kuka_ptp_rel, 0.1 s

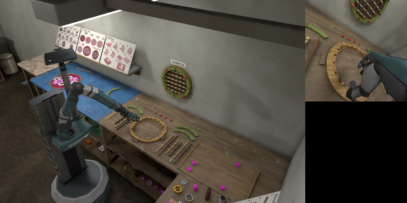R joints -56 22 115 6 0, 355 459 100, 0 0 -100, 56 83 0, 30, tips 15 16 107, 16 78 108, 6 43 74. Torso joints 514. Base. Camera 1420 -552 1393, -52 62 -59, 77 63 -1

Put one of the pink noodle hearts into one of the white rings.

GRIP(30.3)
SET_base({forward 30.7, left 0.0, turn_left 0.00})
